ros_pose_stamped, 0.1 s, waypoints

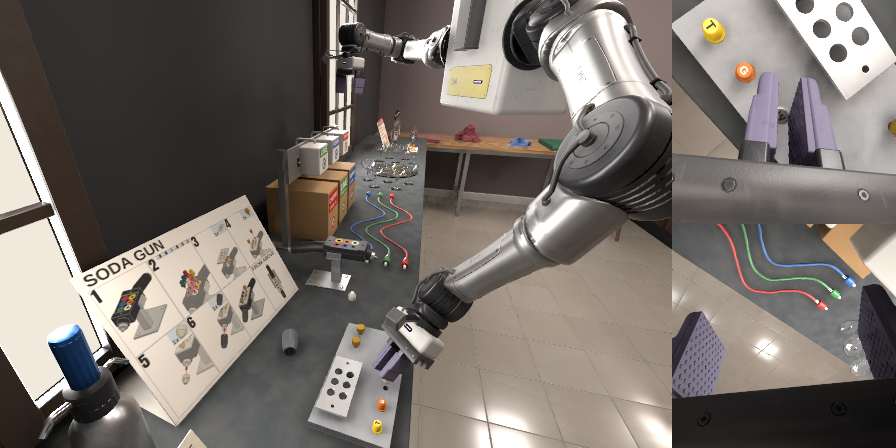R 326 -402 510, 4 3 -100, 47 -88 -1, 94. L 374 436 70, 64 23 -73, 34 -94 0, 12. Base. Camera 517 824 549, -11 -90 -42, -99 11 1
right_pose: {position: {x: 0.3263, y: -0.4018, z: 0.5098}, orientation: {x: -0.970, y: -0.242, z: -0.024, w: 0.011}}
right_gripper: {position: 0.0940}
left_pose: {position: {x: 0.3745, y: 0.4361, z: 0.0704}, orientation: {x: -0.917, y: -0.162, z: -0.359, w: 0.063}}
left_gripper: {position: 0.0117}
base: {forward: 0.0000, left: 0.0000, turn_left: 0.000}

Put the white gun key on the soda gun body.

right_pose: {position: {x: 0.3259, y: -0.4017, z: 0.5106}, orientation: {x: -0.970, y: -0.242, z: -0.024, w: 0.011}}
left_pose: {position: {x: 0.3764, y: 0.3654, z: 0.1304}, orientation: {x: -0.916, y: -0.160, z: -0.362, w: 0.059}}
left_gripper: {position: 0.0073}
